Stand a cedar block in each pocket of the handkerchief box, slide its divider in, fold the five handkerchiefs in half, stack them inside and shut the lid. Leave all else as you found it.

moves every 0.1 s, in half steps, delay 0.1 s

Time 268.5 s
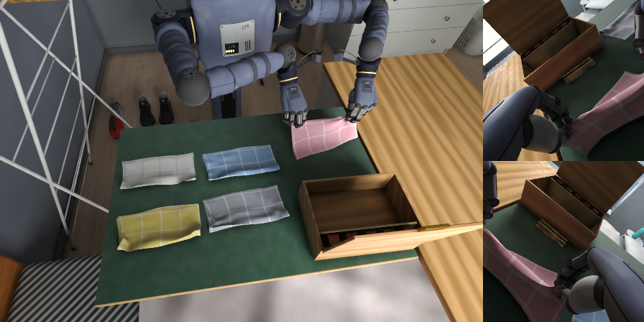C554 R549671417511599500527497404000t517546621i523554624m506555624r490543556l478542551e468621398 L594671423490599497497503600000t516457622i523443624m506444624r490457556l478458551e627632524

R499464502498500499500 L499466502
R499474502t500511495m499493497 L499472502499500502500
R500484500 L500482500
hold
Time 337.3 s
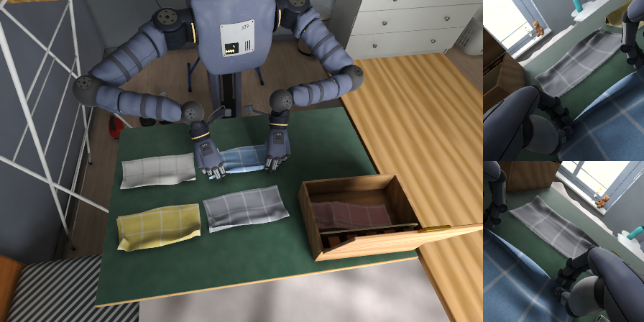C554 R483695378514599496535491407000t516541622i523556624m506557624r490542556l478542551e387638413 L525695386489599491495508600001t516459622i523443625m506443624r490458556l478458551e598658457

Rt500504499i500497499m500497499r500500501l500500501 Lt500496499i499503499m500503499r500499501l500500501
Rt501511496i499494498m499494498 Lt501489496i499507498m500506498r500500501
Rt501512495i499493497m499494497 Lt501487495i499508497m500507497
Rt501512495i499492497m499494497r500501499l500500499 Lt501487495r500499499
Lt501486495l500500499
Rm500495498 Li498508497
Lm499507497
R500496500 L500496500t501486494i498509497
R500488500t501512495 L500488500e505488498
R499480502 L499480502m500508496
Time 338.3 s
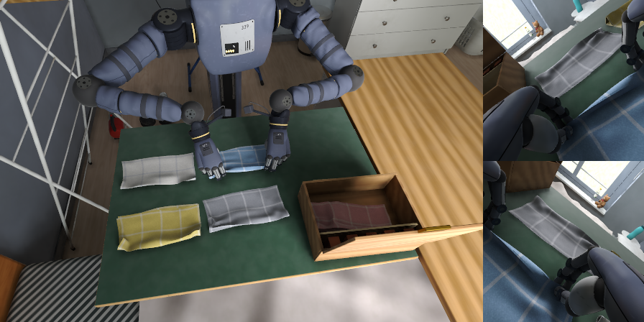C554 R483695378514599496535491407000t516542622i524556624m506555623r490543556l478542551e387638413 L524695386489599491495508600000t516458623i523443625m506444624r490457556l478458551e598658457

R501472503 L499474502497500501500
R501464503 L499466502
R503456503 L501458503
R504448506 L504448506500502500500
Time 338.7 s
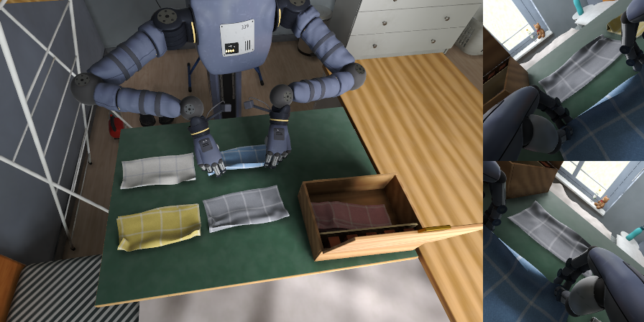C554 R483690378514599496535491407000t516542622i524556624m506555623r490543556l478542551e387636413 L524689387489599490495509599000t516458623i523443625m506444624r490457556l478458551e599655456

R504440508 L504440506
R506434508 L508434507
R507432509500502500500 L508432507502502501500e510458491
R511436510e513470488 L511436506
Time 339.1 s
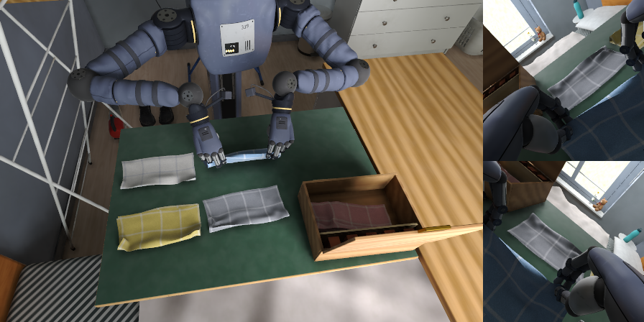C554 R484677380514599496535491407000t516542622i524556624m506555623r490543556l478542551e387632412 L525677388489599490496509599000t516458623i523443625m506444624r490457556l478458551e600650455

R512442508 L511440504
R517448506500502500500 L516448503500502500500
R525454502 L522456504
R535460502 L533460503
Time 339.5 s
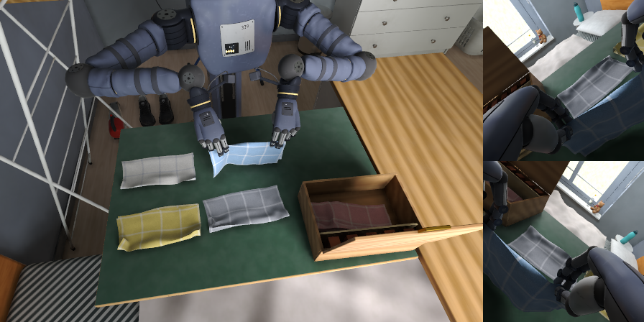C554 R486665381514599496534491406000t516543622i524556624m506555623r490543556l478542551e390626409 L528664389488599491497509600000t516458623i523443625m506444624r490457556l478458551e602642454

R544462503501502498500m500495498 L544462501499502502500
R554464504 L555464500
R564466506500502500500 L565466502
R571468504 L571468504
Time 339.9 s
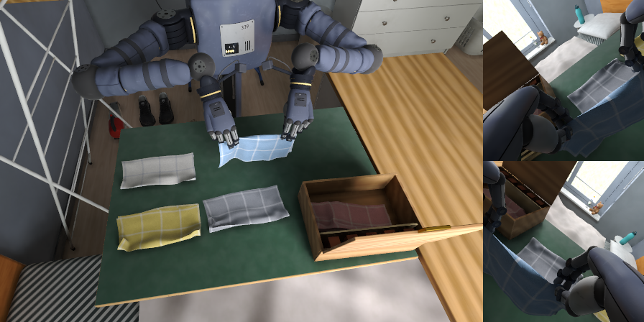C554 R495656382515599496533491406000t516543622i524556624m506555624r490543556l478542551e399623403 L536656389487599491498509600000t516458623i523443625m506444624r490457556l478458551e607639458

R575470503500502500500t501512495 L573470503500502500500
R575472503 L574474501
R575476503 L577476500500502500500e534484548
R571478502500502500500 L575478499
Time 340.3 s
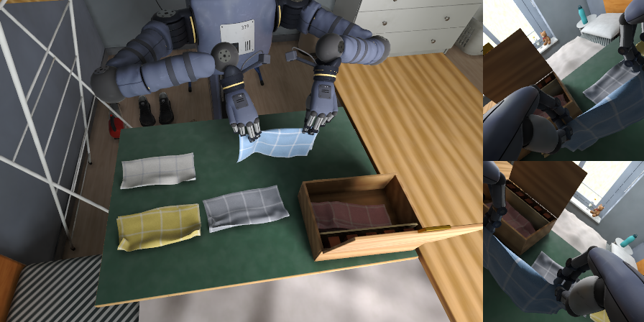C554 R511650383515599496532491406000t516543622i524556624m506555624r490543556l478542551e417618396 L552650390487599491499509600000t516458623i523443625m506444624r490457556l478458551e615636467

R567482502 L568480499500502500500
R563486501 L565484497
R562486499 L561486494500502500500
R563488495 L562490492
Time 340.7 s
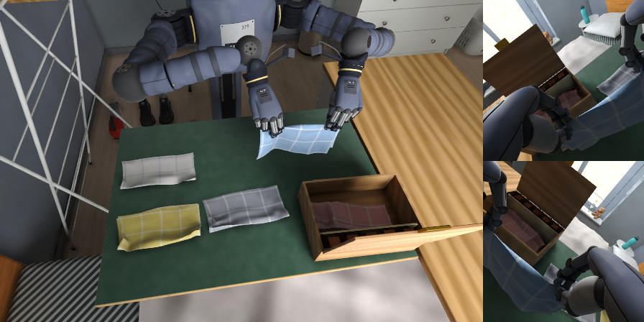C554 R526646383514599496531492405000t516543622i524556624m506555624r490543556l478542551e432615394 L567646390487599491500509600000t516458623i523443625m506444624r490457556l478458551e620634476

R564490493 L565490491500502500500
R565490491499502497500 L565490489500502500500
R565490489 L564490487500502500500
R563490489 L562490486500502500500
